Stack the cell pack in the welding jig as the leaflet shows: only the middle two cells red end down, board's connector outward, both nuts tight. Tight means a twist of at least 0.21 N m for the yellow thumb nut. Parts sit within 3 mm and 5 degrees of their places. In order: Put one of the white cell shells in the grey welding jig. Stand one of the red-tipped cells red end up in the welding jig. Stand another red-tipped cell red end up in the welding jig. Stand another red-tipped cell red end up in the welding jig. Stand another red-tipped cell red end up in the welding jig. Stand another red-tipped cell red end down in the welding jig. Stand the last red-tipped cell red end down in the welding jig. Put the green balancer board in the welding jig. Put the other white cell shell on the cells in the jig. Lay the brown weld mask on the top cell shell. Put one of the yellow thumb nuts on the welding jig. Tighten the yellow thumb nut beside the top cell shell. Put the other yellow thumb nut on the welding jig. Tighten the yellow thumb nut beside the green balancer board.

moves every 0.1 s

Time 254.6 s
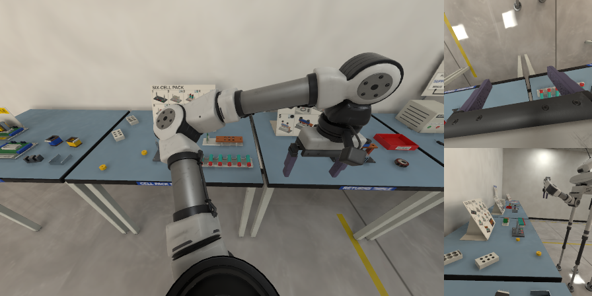C541 R552578308500600500400500502110e470552325 E501541

hold
B501501500
B503504500
B507508500
B511512500
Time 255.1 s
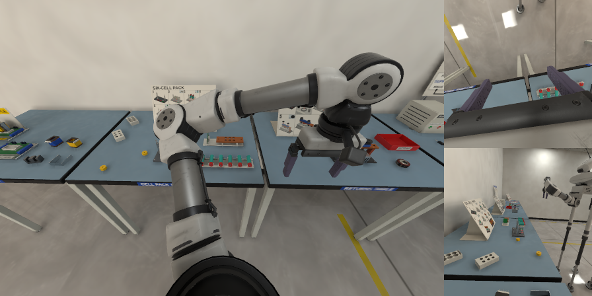C541 R552578308499600500400499502110e470552325 E501541

B514516500
B517520500
B520524500
B523527501
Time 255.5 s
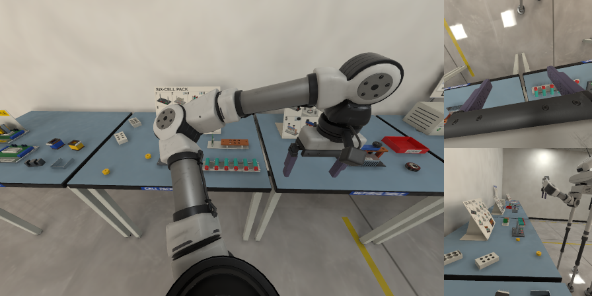C541 R552578308499600500400499502110e470552325 E501541

B526530501
B529533500
B532536500
B533538500
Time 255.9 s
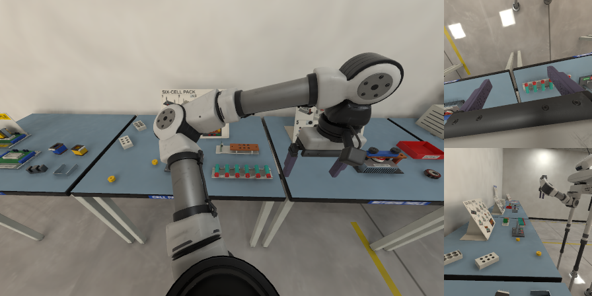C541 R552578308500600500400500502110e470552325 E501541

B535540501
B536542500
B538544500
B539545500
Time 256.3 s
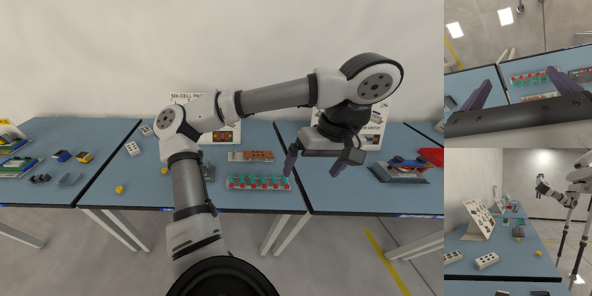C541 R552578308500600500400500502110e470552325 E501541

B540546501
B540546501
B540546501
B539545500
